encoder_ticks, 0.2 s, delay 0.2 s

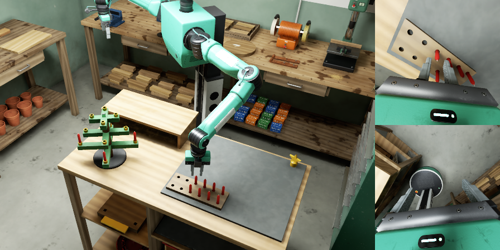R joints 108 62 -91 122 -74 98 -118, 462 -279 368, 0 0 -100, 0 -100 0, 110. L joints 75 100 -100 83 -84 65 -133, 336 778 103, 1 0 -100, -92 40 -1, 28. Torso joints 753. Base. Camera 881 1820 1319, -33 -71 -62, -91 41 2
3281,2748,1015,3436,1202,3165,700,110,2905,3189,906,2989,1096,2791,535,28,753,0,0,2048

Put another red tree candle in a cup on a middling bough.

3281,2748,1015,3436,1202,3165,700,110,2886,3171,881,2973,1111,2749,531,28,753,0,0,2048
